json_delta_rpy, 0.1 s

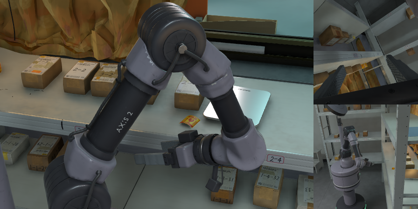R 305 -69 78, 29 87 -40, -90 39 19, 92. Camera -587 -349 765, 83 25 -51, 28 -96 -2

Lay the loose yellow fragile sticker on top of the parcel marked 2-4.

{"arm": {"position": {"x": 2.4, "y": -1.3, "z": 2.6}, "rotation": {"roll": -4.4, "pitch": -0.8, "yaw": 5.0}, "grip": 0.79}}
